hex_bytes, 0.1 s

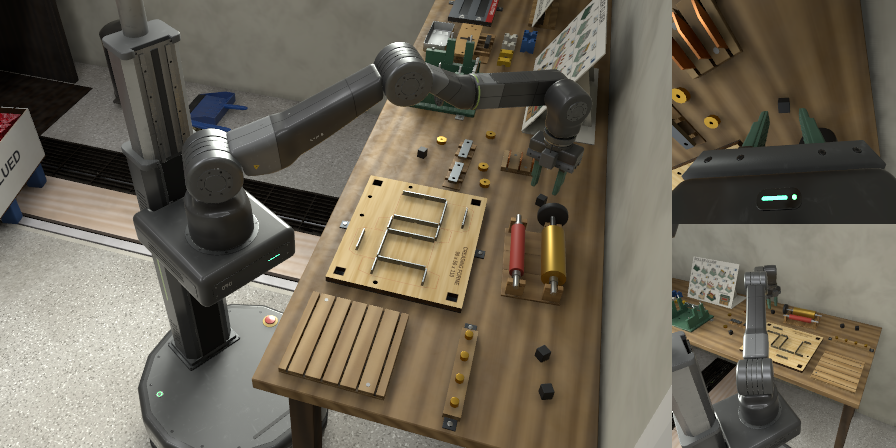R 494 992 1211, -1 100 0, 79 0 -62, 43. Base. Camera 1039, 0 68 73, 100 0 0

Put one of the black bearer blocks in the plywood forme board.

80A7FD8098008008009D0800800800
